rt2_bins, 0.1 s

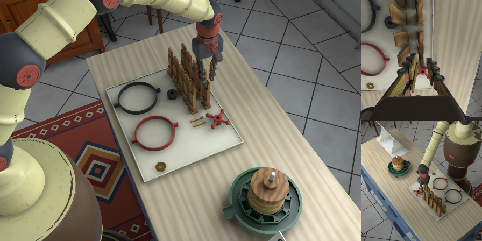R 732 40 166, 0 0 -100, 97 -26 0, 22. Base. Camera 127 -645 1163, 34 48 -81, 78 -62 -5

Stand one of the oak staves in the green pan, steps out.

0 129 128 124 128 128 128 255 128 128 128
